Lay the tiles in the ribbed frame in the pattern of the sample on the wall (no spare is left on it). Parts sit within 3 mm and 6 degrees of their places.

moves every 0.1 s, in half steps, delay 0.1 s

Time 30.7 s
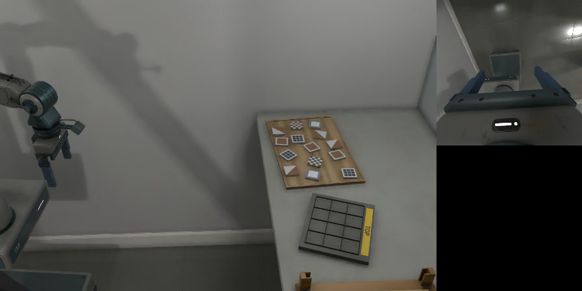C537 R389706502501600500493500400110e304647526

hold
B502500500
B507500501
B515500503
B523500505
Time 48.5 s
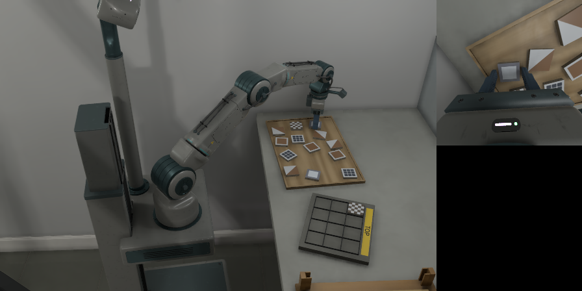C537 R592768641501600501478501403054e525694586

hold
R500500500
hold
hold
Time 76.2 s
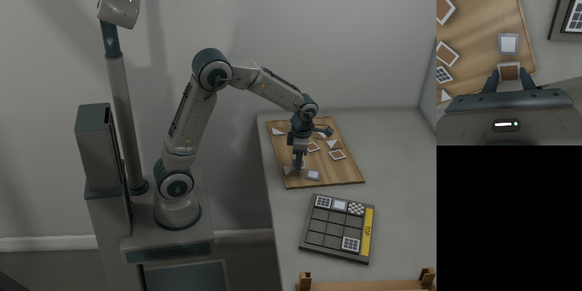C537 R566759565500600501481501402046e494654544

R524498371500506500500
R522500373499506502500
R522500373498506499500
R524500371498506499500
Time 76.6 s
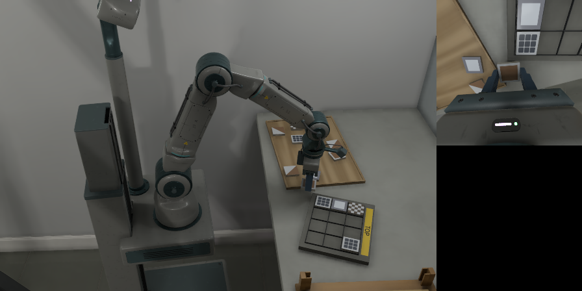C537 R571759539500600501477501403046e496654538

R524502371498506499500
R524506371500506500500
R524510374500506500500
R522512377500506500500
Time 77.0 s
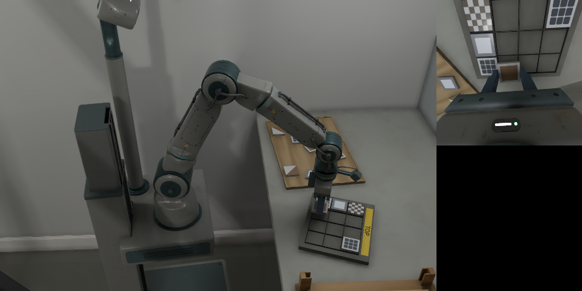C537 R576760513501600500473500404046e502657530

R518512396498506499500
R516510418
R508506449
R505502473
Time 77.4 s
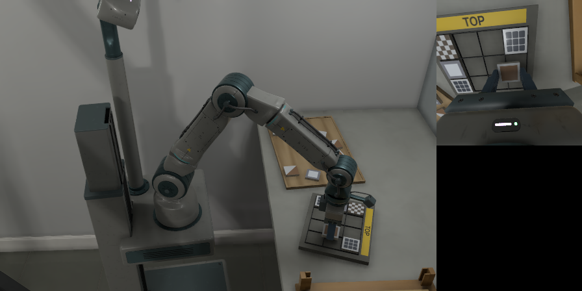C537 R581762491501600500469500405046e509662522

hold
hold
hold
hold
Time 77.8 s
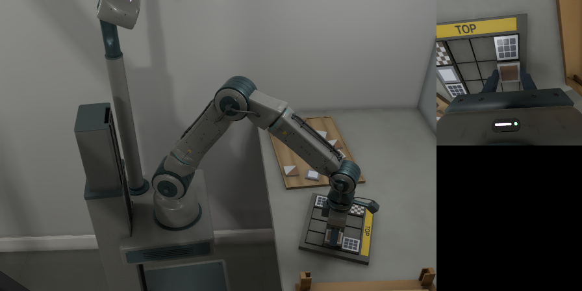C537 R581762488501600500469500405046e510663521

hold
hold
R499500502
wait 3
R500506500
R500514500
R499520502
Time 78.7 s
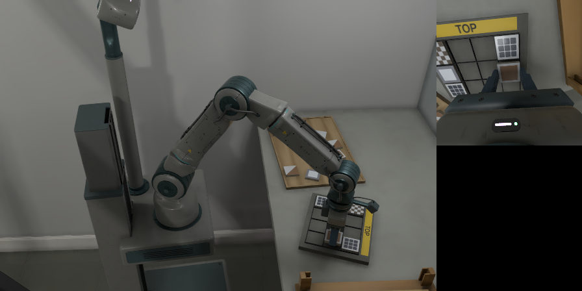C537 R581763488501600500469500405046e510663521

R500518500
R500512500
R500508500
hold
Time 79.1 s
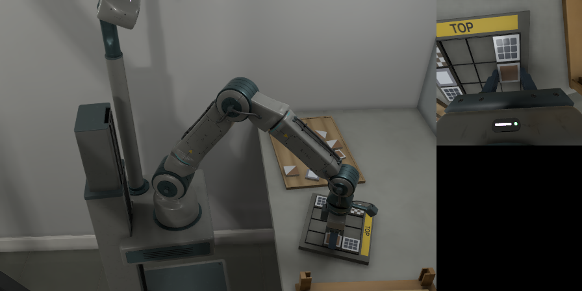C537 R581766488501600500469500405046e512663521

hold
R500502500500500500510
R500502500500500500508
R500500500
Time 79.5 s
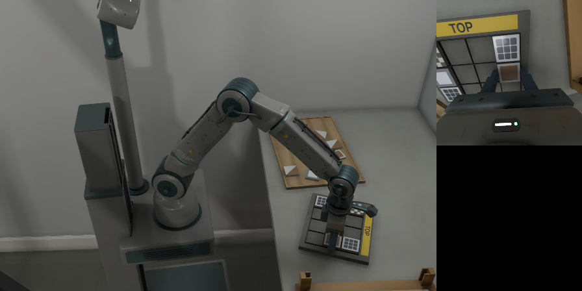C537 R581767488501600500469500405056e512664521

R500492500
R499486502
R499482509
R499480525
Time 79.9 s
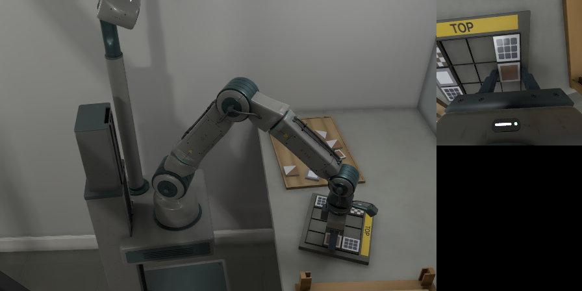C537 R581765488501600500469500405054e511663521

R499480558
R500484592
R500492618
R498496628
